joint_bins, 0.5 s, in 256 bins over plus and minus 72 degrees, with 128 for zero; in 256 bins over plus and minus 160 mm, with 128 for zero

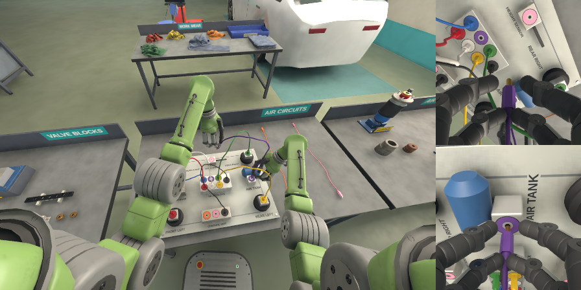R joints 12 -13 71 40 70 -128 -152, 498 -183 115, -2 40 -92, -98 -17 -5, 19, tips 19 -17 147, 18 18 147, -18 5 144, -18 -12 147. L joints -14 15 83 12 68 -144 -126, 555 26 286, -7 -18 -98, 93 -36 0, 19, tips 18 18 147, 18 -17 146, -18 -9 146, -18 10 146. Torso joints 760. Base. Camera 110 2 821, 63 2 -78, 3 -100 0

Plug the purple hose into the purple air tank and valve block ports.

127 135 120 123 125 131 127 38 128 128 128 128 128 128 128 138 133 128 128 128 128 129 127 128 128 128 128 38 128 128 128 128 128 128 128 128 128 128 128 128 128 128 128 128
